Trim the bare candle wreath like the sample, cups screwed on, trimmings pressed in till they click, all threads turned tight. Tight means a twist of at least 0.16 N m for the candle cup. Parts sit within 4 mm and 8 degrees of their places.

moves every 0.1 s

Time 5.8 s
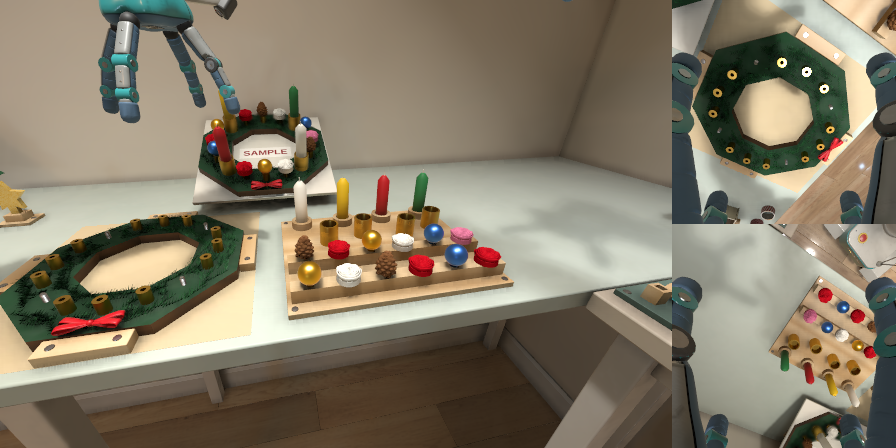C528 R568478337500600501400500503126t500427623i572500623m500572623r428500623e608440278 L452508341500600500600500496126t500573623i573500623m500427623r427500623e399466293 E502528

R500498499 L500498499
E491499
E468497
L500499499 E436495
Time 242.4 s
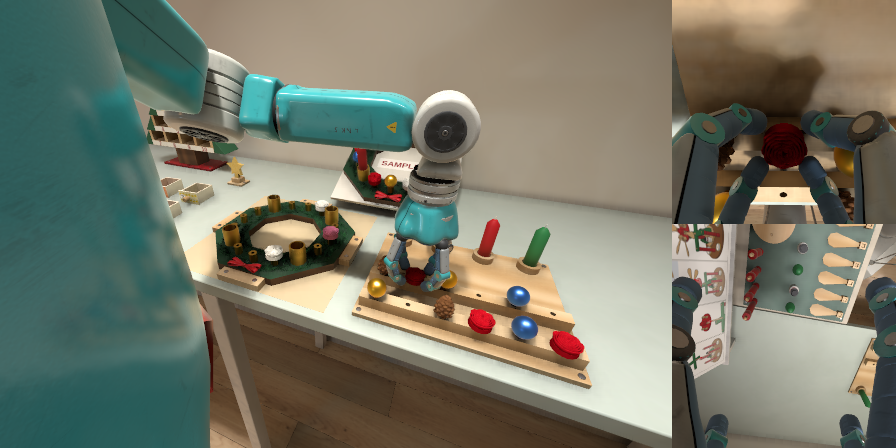C531 R629476233501600500445500584126t500427623i572500623m500572623r428500623e605442168 L533570331500600500592500539036t500524623i524500623m500475623r476500623e462512347 E557531

hold
hold
L499499499500501500500t500495500i494500500m500506500r505500500
L499499499500502500500
L499498500500503500500t500495500i494500500m500506500r505500500
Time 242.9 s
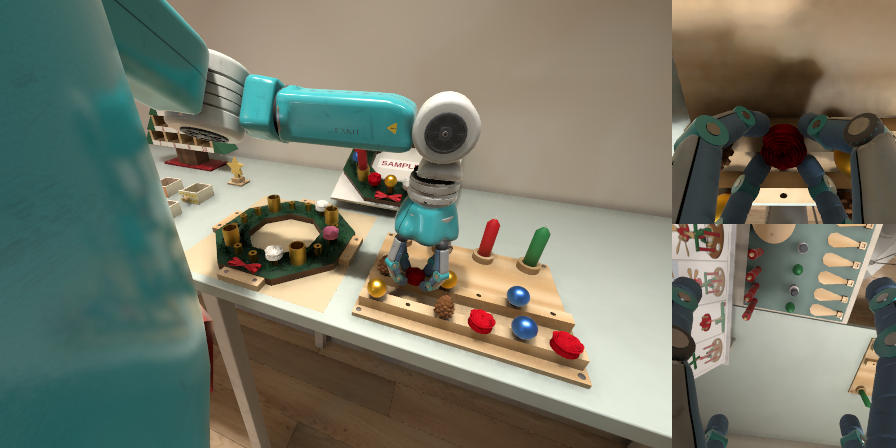C531 R629476233501600500445500584126t500427623i572500623m500572623r428500623e605442168 L533570331500600500593500538029t500521623i521500624m500479624r479500623e462512347 E557531

L499498500500503500500t500495500i494500500m500506500r505500500
L499499500500503500500t500497499i495500498m500505498r504500498
L500498499500503500500t500493496i488500494m500512494r511500494
L500493499t500489494i482500490m500518490r518500491
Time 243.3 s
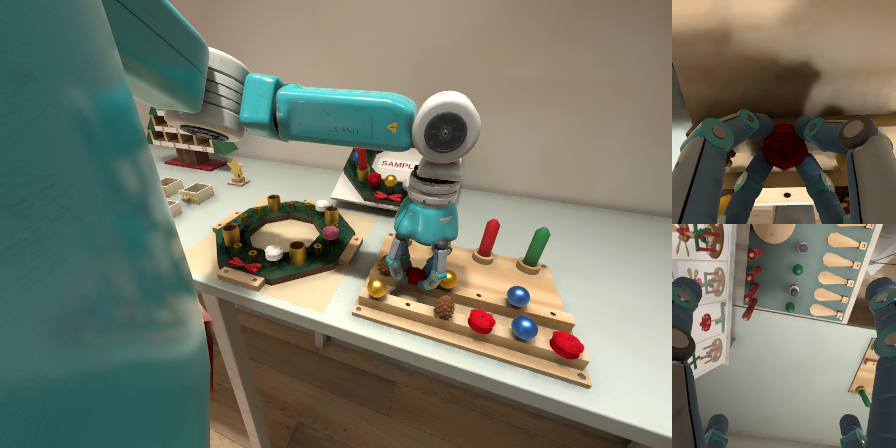C531 R629476233501600500445500584126t500427623i572500623m500572623r428500623e605442168 L533570331499600500594501533025t500519623i519500624m500481624r480500623e462512348 E557531

L499486500t500488494i481500490m500519490r518500491
L499478500m500518491
L497472501i483500491
L487470508
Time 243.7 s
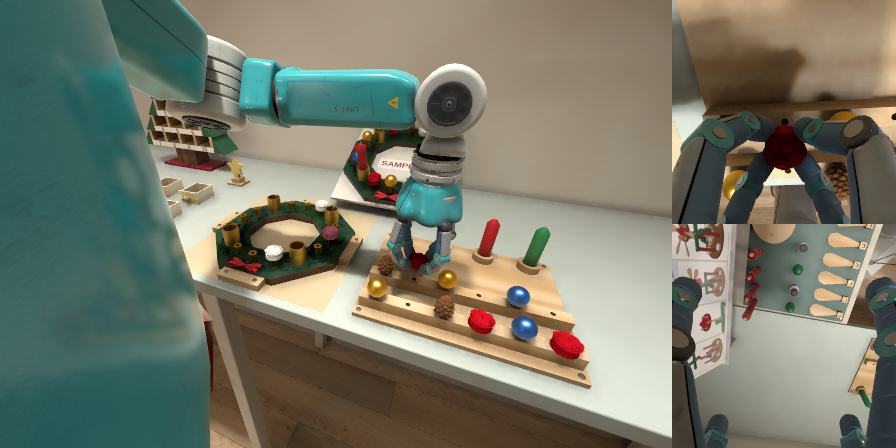C531 R630476233501600500445500584126t500427623i572500623m500572623r428500623e605442168 L532562331500600500595500533023t500518622i517500623m500482623r482500622e462508350 E557531

L473472516r516500492
L461480522500499500500
L456486526
L454491527e451477501
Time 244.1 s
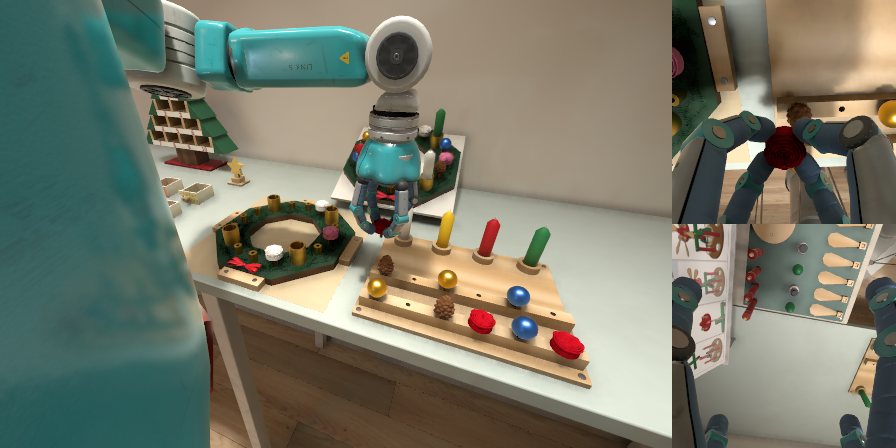C531 R629476233501600500445500584126t500427623i572500623m500572623r428500623e605442168 L518553340500600500594500534022t500518622i517500623m500482623r482500622e446498354 E557531

L454493528500499500500
L453495528
L453496528500499500500
L454497528
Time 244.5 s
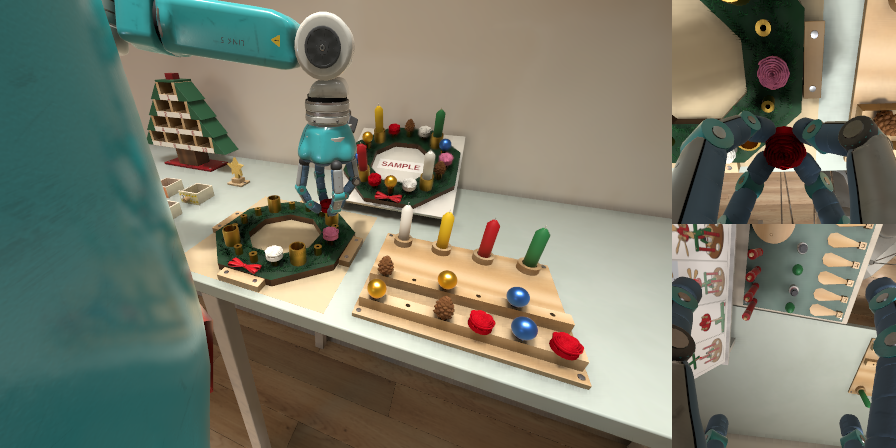C531 R629476233500600500445500584126t500427623i572500623m500572623r428500623e605442168 L497551353500600500594500535022t500518622i517500622m500482623r482500622e426485352 E557531

L454498528500499500500
L454499528
L454500528500499500500
L453501528
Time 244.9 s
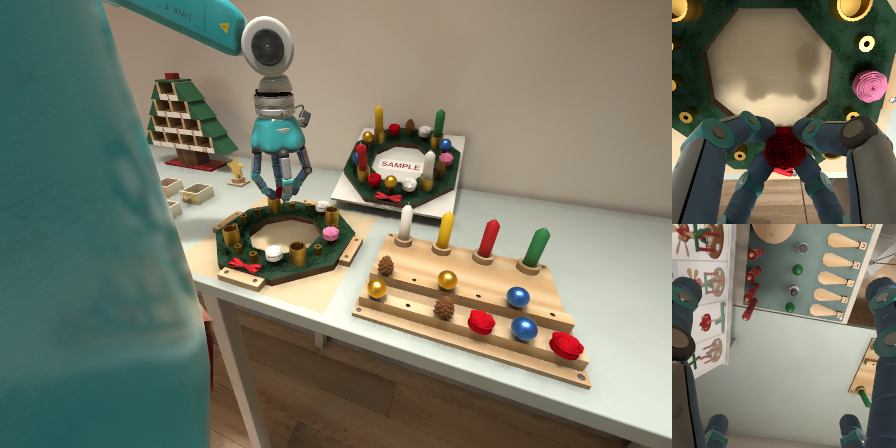C531 R628477233501600500445500583126t500427623i572500623m500572623r428500623e604443167 L476552365500600500593500537022t500517622i517500622m500483623r482500622e413467346 E557531

L454502527500499500500
L460502524
L465503521501499500500
L473503516
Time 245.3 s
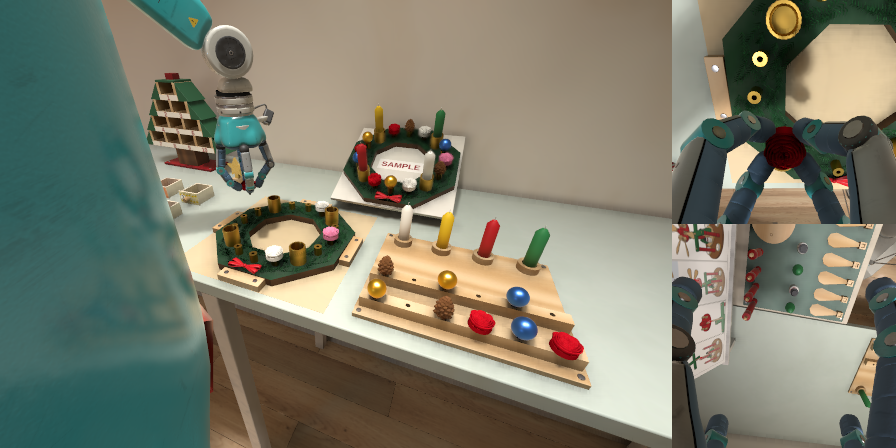C531 R630476233501600500445500584126t500427623i572500623m500572623r428500623e605442168 L460553377500600500593500537021t500517622i517500622m500483623r482500622e415452344 E557531

L481502511
L490501505
hold
hold
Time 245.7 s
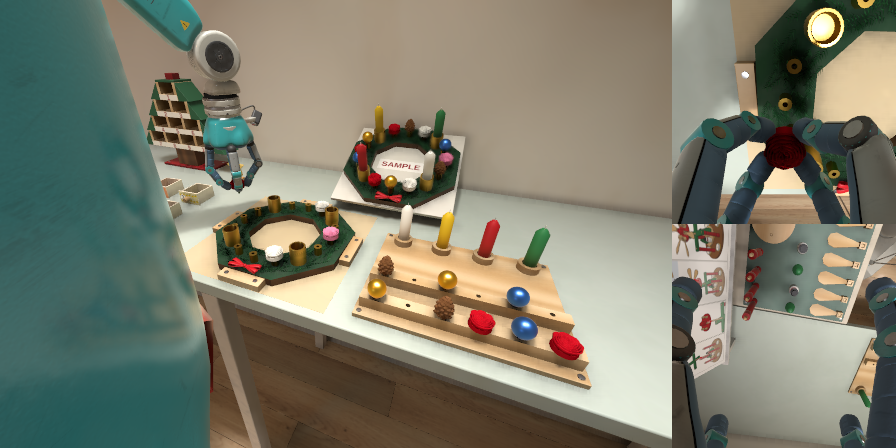C531 R628477233501600500445500583126t500427623i572500623m500572623r428500623e604443167 L453555379500600500592500538021t500517622i517500622m500483623r482500622e414452343 E557531

hold
L500510499
L500521499
L500526499
